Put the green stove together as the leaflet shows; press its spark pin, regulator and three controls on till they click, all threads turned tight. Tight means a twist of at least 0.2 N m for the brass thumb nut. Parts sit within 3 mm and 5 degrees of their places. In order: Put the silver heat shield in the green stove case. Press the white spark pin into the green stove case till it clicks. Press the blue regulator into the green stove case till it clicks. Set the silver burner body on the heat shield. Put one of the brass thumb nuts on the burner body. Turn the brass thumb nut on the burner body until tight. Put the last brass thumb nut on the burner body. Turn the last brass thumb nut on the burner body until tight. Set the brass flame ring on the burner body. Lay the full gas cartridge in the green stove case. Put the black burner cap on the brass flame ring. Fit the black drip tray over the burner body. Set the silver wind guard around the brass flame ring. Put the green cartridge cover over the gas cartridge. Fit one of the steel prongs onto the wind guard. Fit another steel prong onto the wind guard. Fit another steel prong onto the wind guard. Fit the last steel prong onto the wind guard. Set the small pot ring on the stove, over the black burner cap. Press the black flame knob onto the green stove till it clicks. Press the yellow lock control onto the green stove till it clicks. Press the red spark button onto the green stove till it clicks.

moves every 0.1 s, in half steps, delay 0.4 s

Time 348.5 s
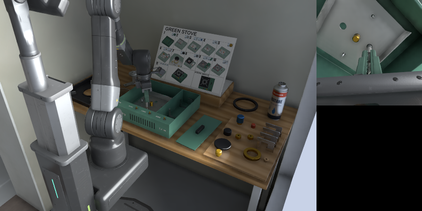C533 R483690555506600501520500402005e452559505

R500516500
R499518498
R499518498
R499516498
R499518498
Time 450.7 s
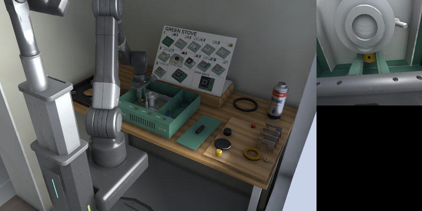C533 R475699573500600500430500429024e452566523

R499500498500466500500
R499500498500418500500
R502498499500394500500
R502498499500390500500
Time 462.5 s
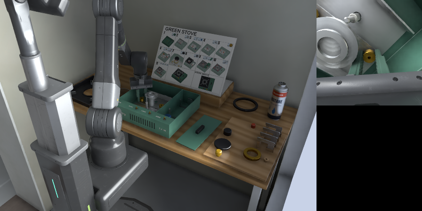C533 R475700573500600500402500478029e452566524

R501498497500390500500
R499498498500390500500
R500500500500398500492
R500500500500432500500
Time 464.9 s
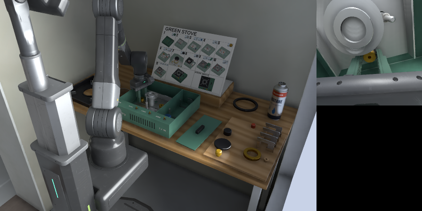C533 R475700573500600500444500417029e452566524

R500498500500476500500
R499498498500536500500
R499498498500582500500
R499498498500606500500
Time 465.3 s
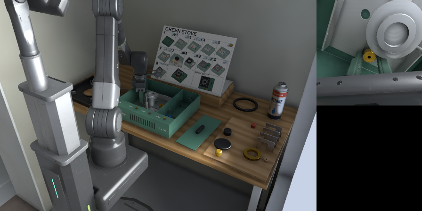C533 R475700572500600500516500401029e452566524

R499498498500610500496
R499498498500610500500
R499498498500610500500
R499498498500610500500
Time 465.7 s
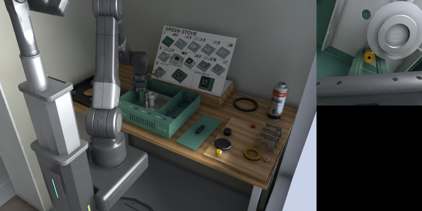C533 R475700573500600500483500402024e452566524

R499498498500602500510
R499498498500568500505
R500498500500524500500
R500498500500464500500
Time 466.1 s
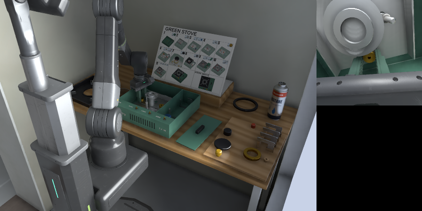C533 R475700572500600500417500445024e452566524

R501500497500416500500
R501500497500396500500
R499500498500392500500
R499498498500390500500
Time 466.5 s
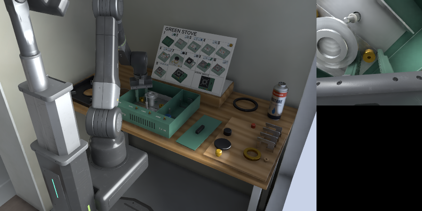C533 R475700573500600500402500478032e452566524

R499498498500390500500
R502498499500390500500
R502500499500398500492
R501500497500432500500
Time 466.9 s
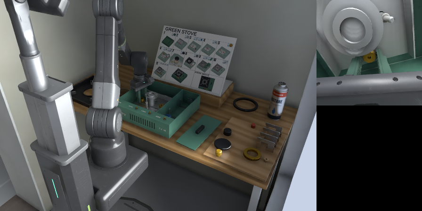C533 R475700573500600500444500417029e452566524

R499498498500468500500
hold
hold
hold
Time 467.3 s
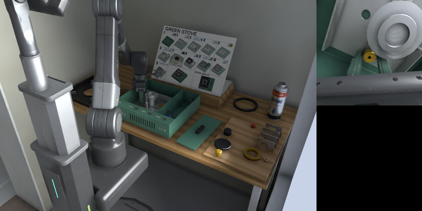C533 R475700573500600500516500401029e452566524

hold
R499500498500500500496
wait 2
R499500498500544500500
R499500498500590500500
R499500498500608500500
R499500498500608500500
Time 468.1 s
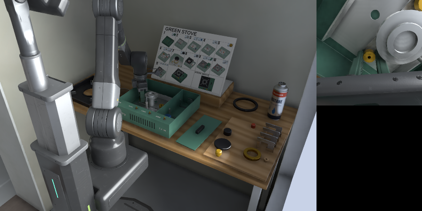C533 R475700573500600500523500403024e452566524

R499500498500610500500
R499500498500610500500
R499500498500610500500
R499500498500602500510
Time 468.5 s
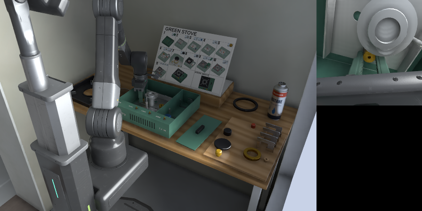C533 R475700573500600500463500407024e452566524

R499500498500568500505
R499500498500524500500
R499500498500466500500
R502498499500418500500
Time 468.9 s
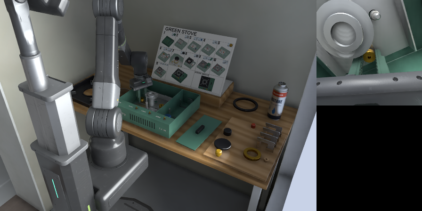C533 R475700573500600500408500462024e452566524

R502498499500394500500
R501498497500390500500
R499498498500390500500
R499498498502390499500
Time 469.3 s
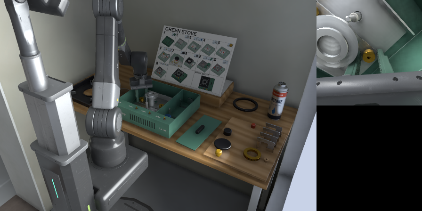C533 R475700573500600500407500463029e452566524

R500500500500392500500
R501500497500398500472
R502500499501432502500
R499498498501468502500
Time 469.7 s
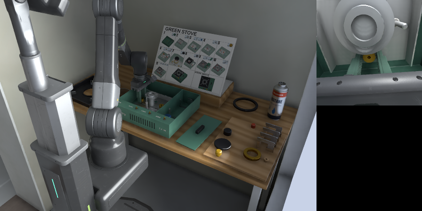C533 R475700573500600500462500407029e452566524

hold
hold
hold
hold
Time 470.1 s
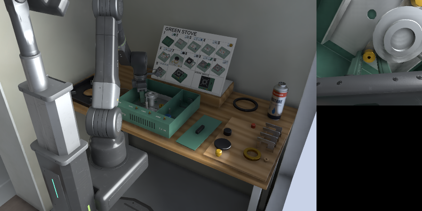C533 R475700573500600500521500402023e452566524

hold
R499498498500532500500
R499498498500564500500
R499498498500580500500
R499498498500576500500
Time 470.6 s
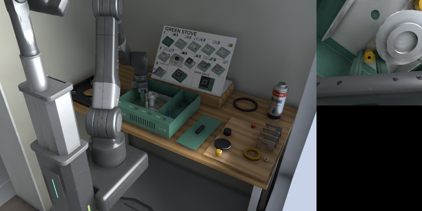C533 R475700573500600500523500403023e452566524

R499498498500558500500
R499498498500492500500
hold
hold
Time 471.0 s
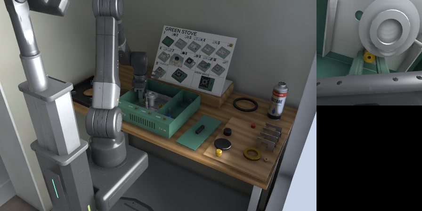C533 R475700573500600500473500404023e452566524

hold
hold
R501498497500506500500
R501498497500514500500
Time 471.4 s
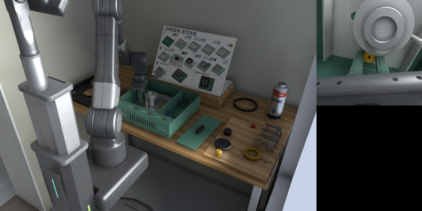C533 R475700573500600500476500403023e452566524

R501498497500518500500
R501498497500516500500
R499498498500510500500
R499498498500506500500
hold
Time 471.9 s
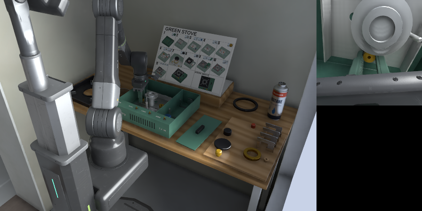C533 R475700573500600500470500405023e452566524

hold
R501498497500502500510
R501498497500502500507
hold
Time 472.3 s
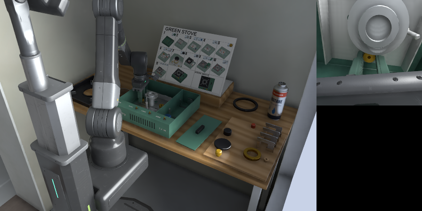C533 R475700573500600500466500406023e452566524

hold
hold
R500500500
hold
hold
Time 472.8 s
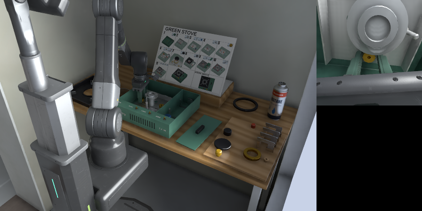C533 R475700572500600500465500406030e452566524

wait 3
R501478497
R501454497
R506420491
R517396482500498500500
R542396462500496500500
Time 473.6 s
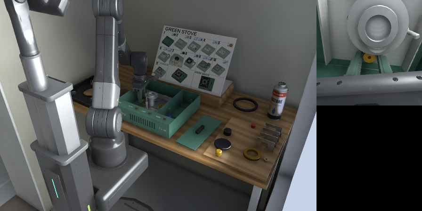C533 R475700573500600500465500406030e452566522

R564414443500494500540
R584446426500492500540
R594474417500490500540
R598498412498488501540
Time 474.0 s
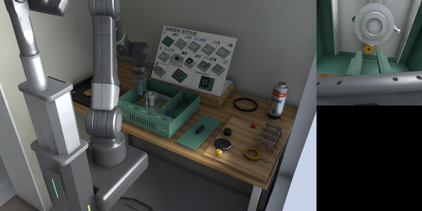C533 R478682570500600500466500406030e451559506

R598512412497488499540
R599518414499490498535
R599518414499490498500
R600518411499488498500
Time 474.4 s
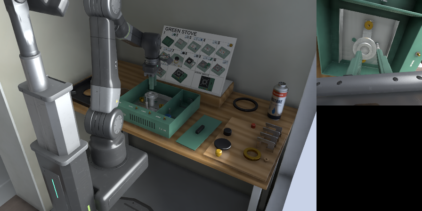C533 R496672555499600501472501404041e454556494

R600518411499488498500
R600518411499490498500
R599518414499490498500
R599518414499488498500
